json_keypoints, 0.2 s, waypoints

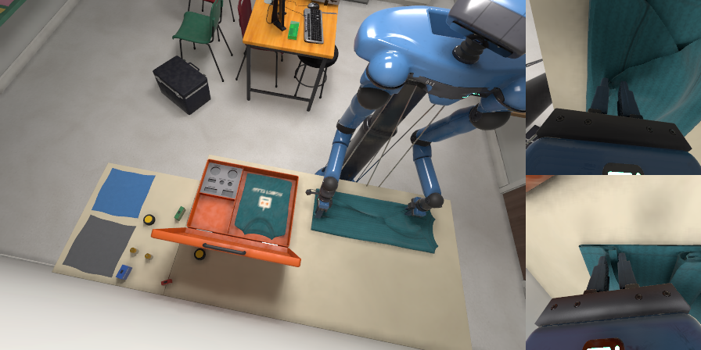R 363 -241 31, 42 0 -91, -91 0 -42, 20. L 248 261 36, -7 0 -100, 100 0 -7, 20. Base. Camera 837 -538 1377, -43 -3 -90, -18 98 5
{"right": {"points": [312.3, -240.3, 139.7, 381.2, -240.6, 39.3, 344.5, -240.6, 22.3]}, "left": {"points": [256.5, 260.7, 155.7, 268.4, 260.8, 34.6, 228.4, 261.0, 37.3]}, "base": [0.0, 0.0, 0.000]}

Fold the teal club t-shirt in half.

{"right": {"points": [300.1, -239.8, 138.3, 369.1, -240.1, 38.0, 332.4, -240.2, 20.9]}, "left": {"points": [246.3, 261.1, 155.4, 258.4, 261.2, 34.4, 218.3, 261.3, 37.0]}, "base": [-0.1, 0.0, 0.000]}
